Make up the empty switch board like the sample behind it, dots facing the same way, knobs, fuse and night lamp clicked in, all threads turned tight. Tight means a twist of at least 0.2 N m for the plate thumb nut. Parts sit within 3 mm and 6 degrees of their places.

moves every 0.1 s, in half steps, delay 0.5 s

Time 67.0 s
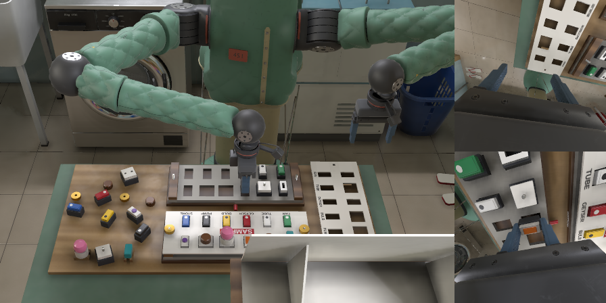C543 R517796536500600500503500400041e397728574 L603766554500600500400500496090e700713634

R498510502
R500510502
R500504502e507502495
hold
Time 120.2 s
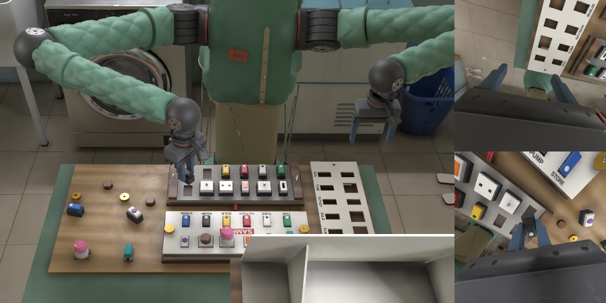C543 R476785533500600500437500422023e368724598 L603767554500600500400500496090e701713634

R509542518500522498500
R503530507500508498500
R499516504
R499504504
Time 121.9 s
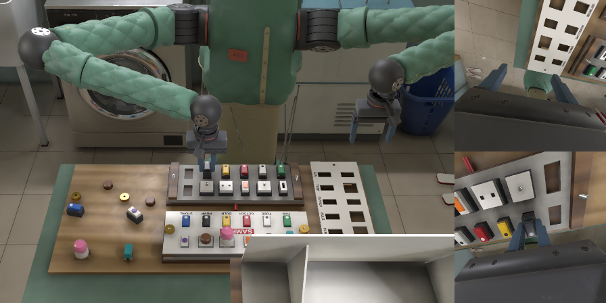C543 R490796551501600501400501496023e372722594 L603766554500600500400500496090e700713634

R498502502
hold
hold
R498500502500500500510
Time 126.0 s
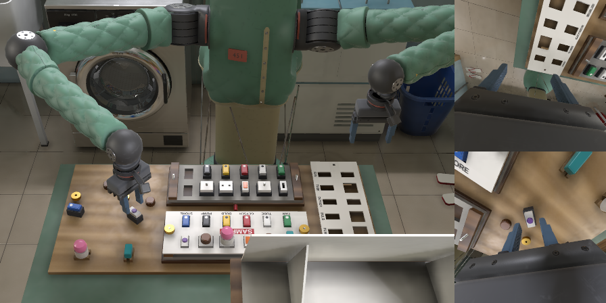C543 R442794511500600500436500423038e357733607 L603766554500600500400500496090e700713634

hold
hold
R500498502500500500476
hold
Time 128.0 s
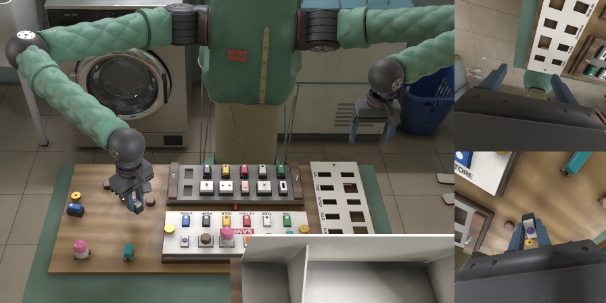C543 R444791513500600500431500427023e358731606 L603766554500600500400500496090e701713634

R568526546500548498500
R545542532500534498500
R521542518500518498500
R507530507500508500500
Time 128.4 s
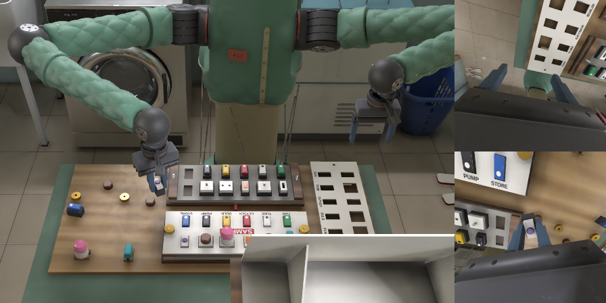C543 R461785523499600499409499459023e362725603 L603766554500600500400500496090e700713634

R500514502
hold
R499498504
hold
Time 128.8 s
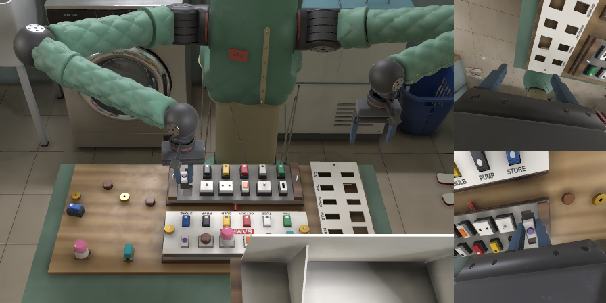C543 R475789532500600500400500491023e368723598 L603767554500600500400500496090e700713634

hold
hold
hold
hold
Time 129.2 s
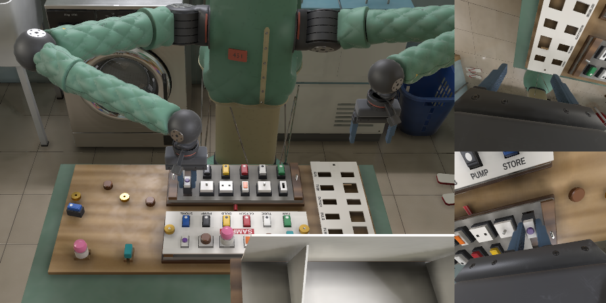C543 R477795533500600500400500497023e368725597 L603766554500600500400500496090e700713634

R498502502
R498508500
R498512500
R498514502
R498512502
R500510502
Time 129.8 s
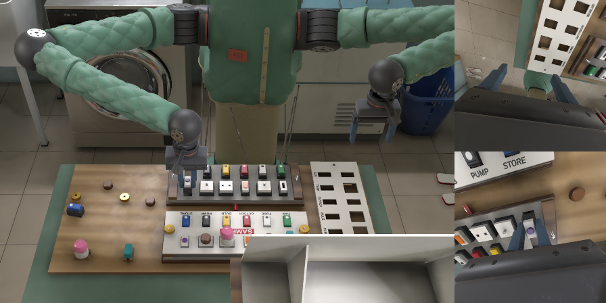C543 R477795534500600500400500497023e368725597 L603766554500600500400500496090e700713634

R500506502
R498504502
hold
hold
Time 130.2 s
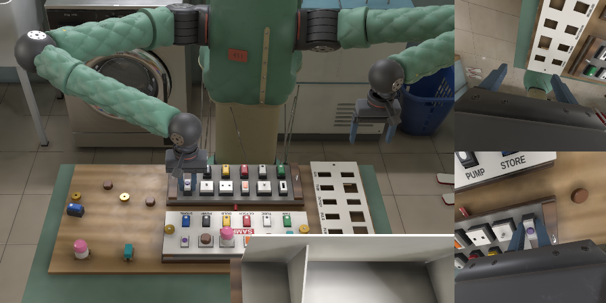C543 R477798533500600500400500497023e368726597 L603766554500600500400500496090e700713634

R500500502500500500510
R500500502500500500509
hold
hold
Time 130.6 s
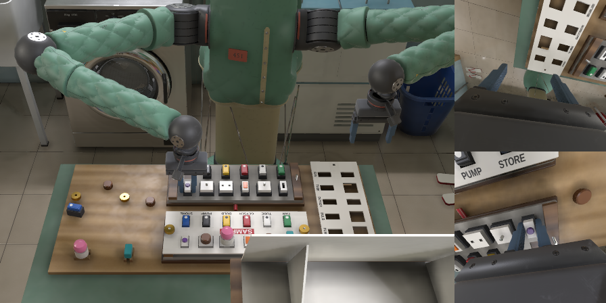C543 R477800533500600500400500497023e368727596 L603766554500600500400500496090e700713634

hold
R497496504
hold
hold
hold
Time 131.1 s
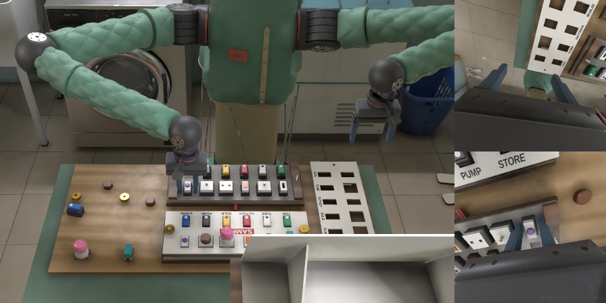C543 R477800533500600500400500497032e368727596 L603767553500600500400500496090e700713634

R500482502e505492497
R498464502500498500500e506484499
R486444499500494500500e498482508
R470440496500486500500e489486516
R445458489500474500500
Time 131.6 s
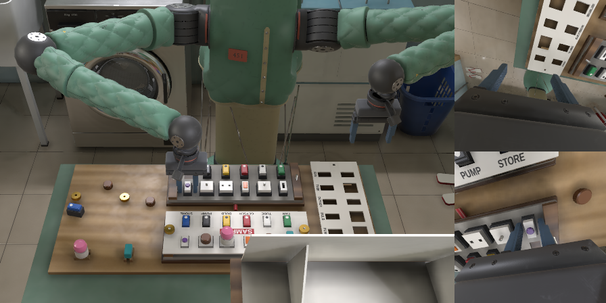C543 R477800533500600500400500497032e368727596 L603766554500600500400500496090e700713634

R420478482500462498500
R397496477500450500500
R381498474500442500506e452530547
R375498473500440500500e456526548
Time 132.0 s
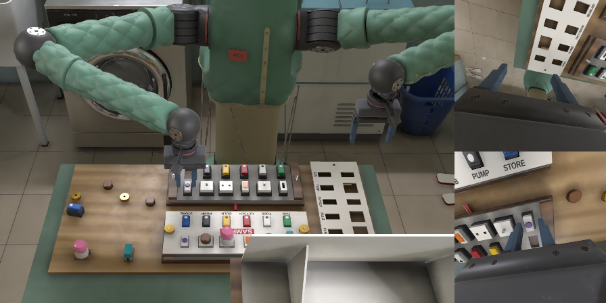C543 R475792533500600500400500494032e368724598 L603767554500600500400500496090e700713634

R373496472498438500500e458528549
R373498470498436500500e465528542
R375498471500438500500e470526537
R373500470500438502500e475522534
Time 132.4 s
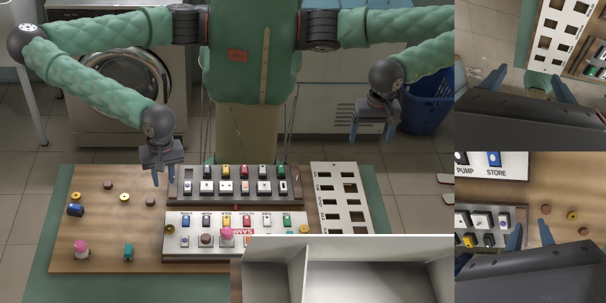C543 R461789529500600500405500469032e360726606 L603766554500600500400500496090e700713634

R377502473500438502500e480520527
R393514476500444500500e483522521
R408526479498454500500e489520512
R436530485498468502500e495518503
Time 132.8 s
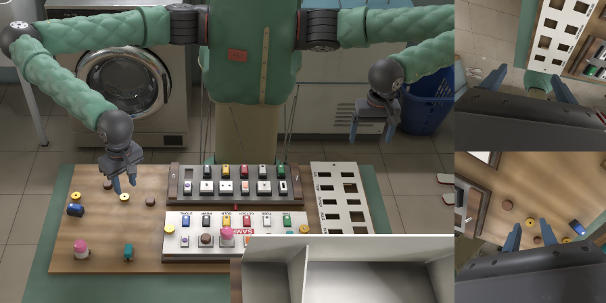C543 R432788522501600500431500428038e350731617 L603766554500600500400500496090e701713634

R461522492500480502500
R484510497500490500500
hold
hold
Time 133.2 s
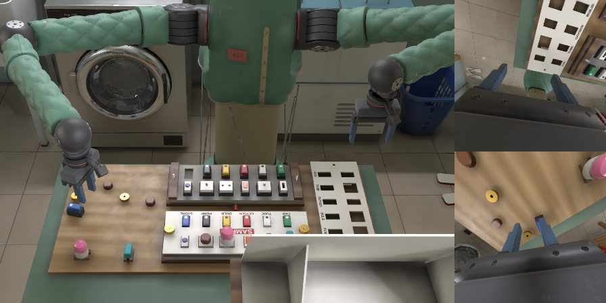C543 R408791516501600500466501406038e344736626 L603766554500600500400500496090e700713634

hold
hold
hold
R504496503
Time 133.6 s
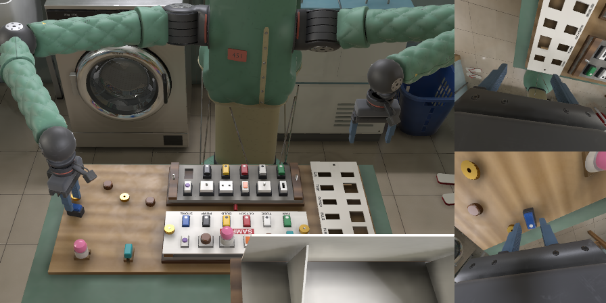C543 R400795515501600500478501402038e343739628 L603766554500600500400500496090e700713634

hold
hold
hold
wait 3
R500506502500498502500
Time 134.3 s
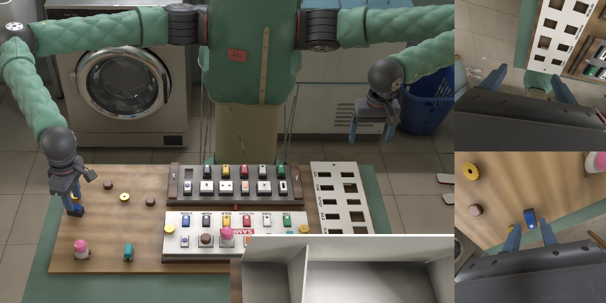C543 R401795515501600500478500402038e343739628 L603766554500600500400500496090e700713634

R498516502
R498526502
R500530500
R500524502
R500516502
hold
R502500502
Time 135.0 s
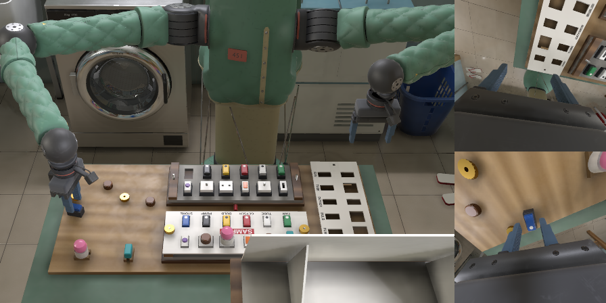C543 R400797515500600500479500402038e343739628 L603766554500600500400500496090e700713634

R502496502500500500476
hold
hold
hold
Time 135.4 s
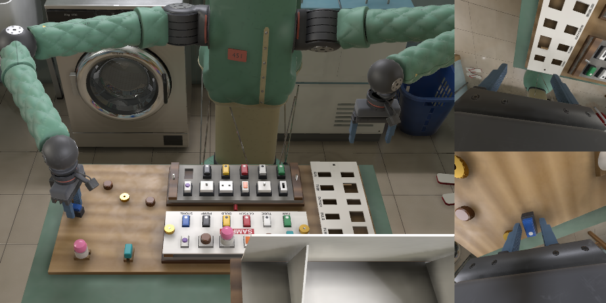C543 R400803514500600500479500402038e342741628 L603766554500600500400500496090e700713634

hold
hold
hold
hold
R502480502
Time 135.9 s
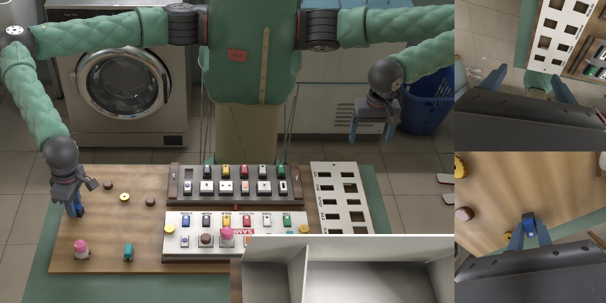C543 R400803515500600500479500402023e342741627 L603766554500600500400500496090e700713634

R504460503
R513432507498504500500
R525416515500512500500e510470490
R550428526500524500500e513466486
R574452537500536502500
R598480549500548500500
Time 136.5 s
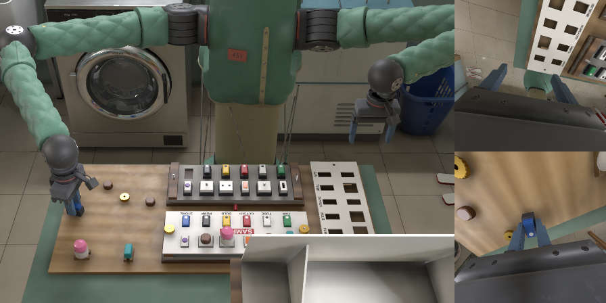C543 R400801514500600500479500402023e342741627 L603766554500600500400500496090e700713634

R611494555500556500500
R617498558500558498500e523482466
R619496559500560498500
R619496559500560498500
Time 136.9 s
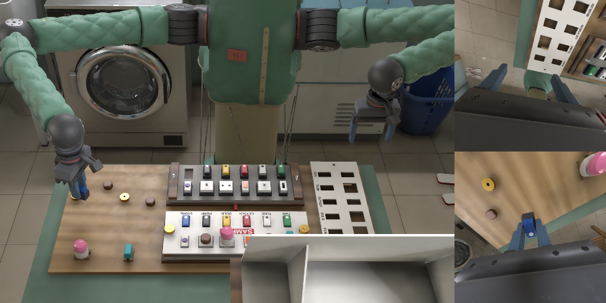C543 R408787518500600499467499406023e343736628 L603766554500600500400500496090e700713634

R621500559500560498500
R617498556500558498500e541474447
R617498558500558500500e548468442
R611500557500556500500e550468443
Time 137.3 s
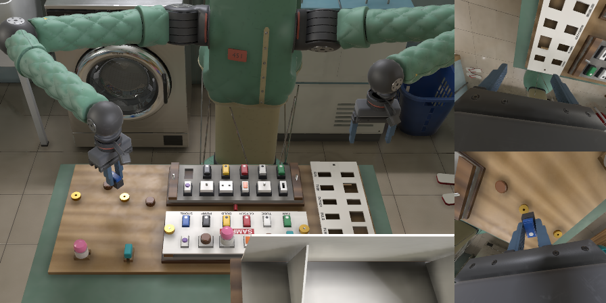C543 R430785529499600499433499426023e346732625 L603766553500600500400500496090e700713634

R600508551500552498500e552476443
R576526538500540498500
R554542527500528498500
R525542515500514498500
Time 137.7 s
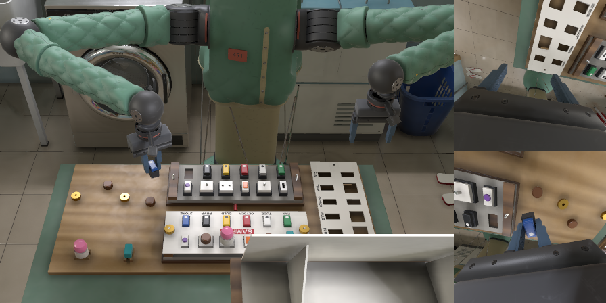C543 R452786539500600499411499455023e352728616 L603766554500600500400500496090e700713634

R507532507500506498500
R499516504500502500500
hold
hold
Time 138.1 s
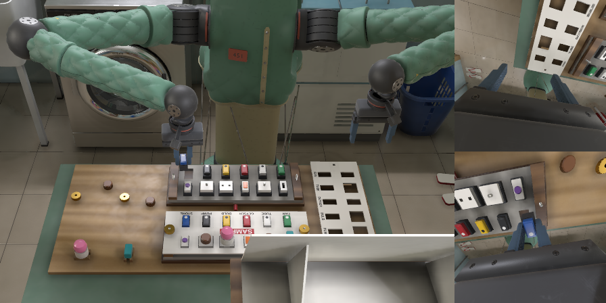C543 R474790550499600499400499491023e361722607 L603766554500600500400500496090e700713634

hold
hold
hold
R496498501
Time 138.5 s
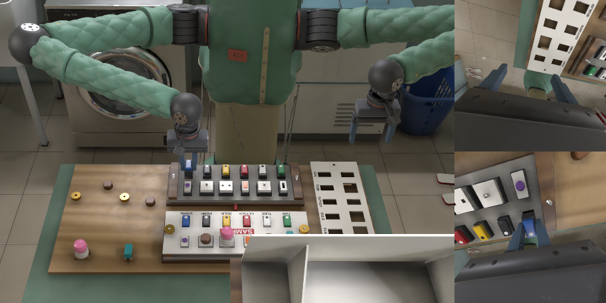C543 R476796551500600500400500496023e362724603 L603766554500600500400500496090e700713634

R493498503
hold
hold
hold
hold
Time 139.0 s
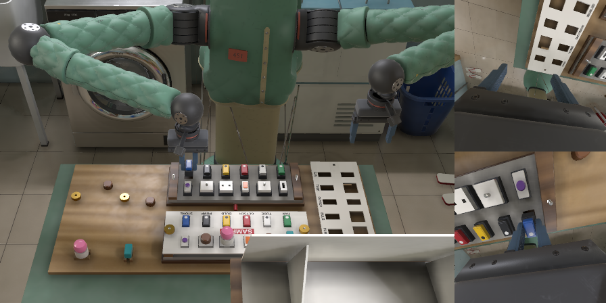C543 R477795551500600500400500496023e363724603 L603766554500600500400500496090e700713634

hold
R498498502
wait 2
R500502500
R500506500
R500510500
R500512502
R500512502
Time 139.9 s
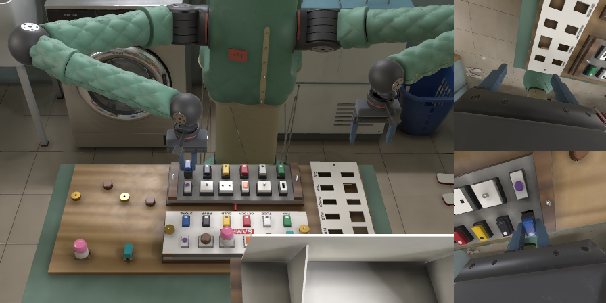C543 R476796551500600500400500496023e362725604 L603766554500600500400500496090e700713634

R500510502
R498508502
R498504502
R498502502
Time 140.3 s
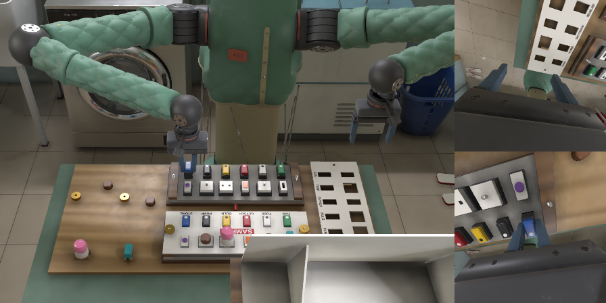C543 R476797551499600500400499496023e362725603 L603766554500600500400500496090e700713634

hold
hold
R498498502
hold
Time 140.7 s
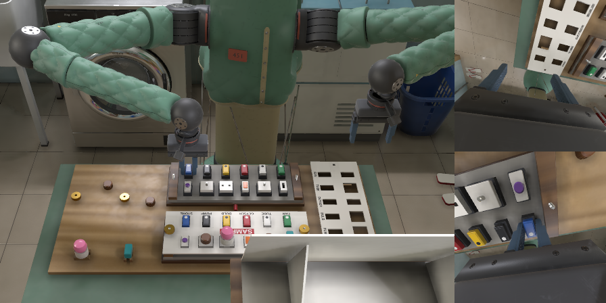C543 R476800551499600500400499496023e363727603 L603766554500600500400500496090e700713634

hold
hold
R498498502500500500510
R498498502500500500509
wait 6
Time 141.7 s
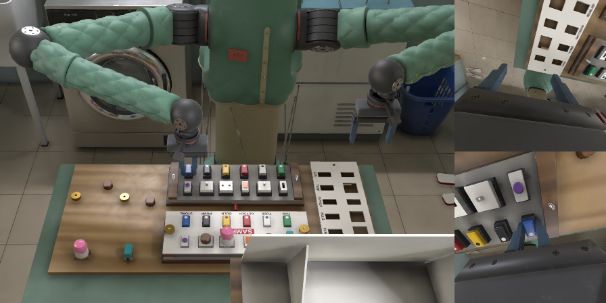C543 R476800551500600500400500496031e362727603 L603766554500600500400500496090e700713634

R500482502 L497498504
R502462502
R509432496498494500500 L496502507498500500500
R519410488500484500500e523464488 L494504511
R541416470500466500500e546466464 L489508512
R562440453500448500500e564474444 L487512512
R584470439502432500500 L487516514
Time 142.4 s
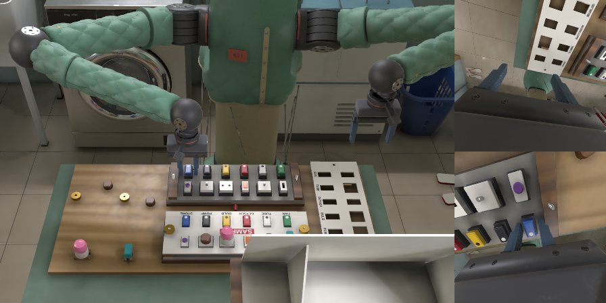C543 R476799551500600500400500496032e362726603 L603767554500600500400500496090e700713634

R596488430502422500540 L485518515498500500500
R600498428500418498540 L482518519
R601498427500416498540e604518419 L477520524498500502500
R598496428500418498540e607518426 L474524527
